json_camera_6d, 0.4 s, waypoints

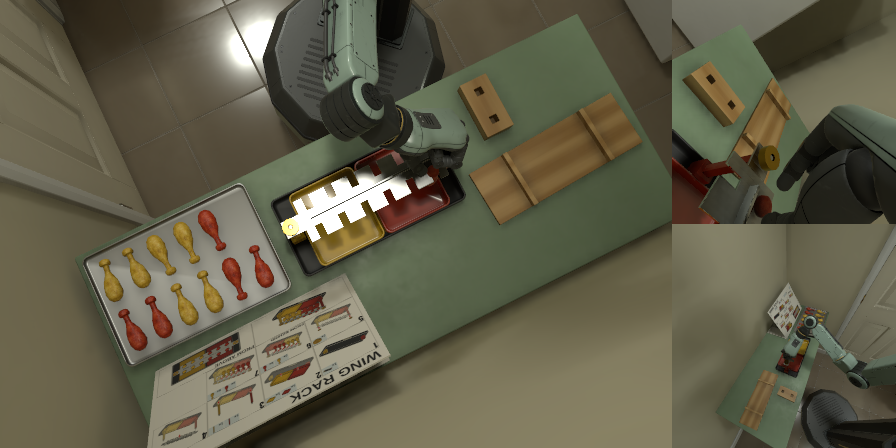R 169 -105 1015, 17 49 85, 92 -38 3, 14, tips 19 33 149, 20 80 150, 8 54 77, -13 51 69. Base. Camera 2028, -1 -12 -99
{"arm": {"position": [0.169, -0.105, 1.015], "rotation": [-0.339, -0.782, 0.523, 0.925, -0.379, 0.032], "gripper": 0.014, "thumb": [0.019, 0.033, 0.149], "index": [0.020, 0.080, 0.150], "middle": [0.008, 0.054, 0.077], "ring": [-0.013, 0.051, 0.069]}, "base": [0.000, 0.000, 0.000]}

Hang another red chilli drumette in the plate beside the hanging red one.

{"arm": {"position": [0.162, -0.121, 0.989], "rotation": [-0.162, -0.832, 0.530, 0.968, -0.239, -0.080], "gripper": 0.015, "thumb": [0.020, 0.032, 0.149], "index": [0.020, 0.081, 0.150], "middle": [0.008, 0.052, 0.088], "ring": [-0.013, 0.048, 0.079]}, "base": [0.000, 0.000, 0.000]}
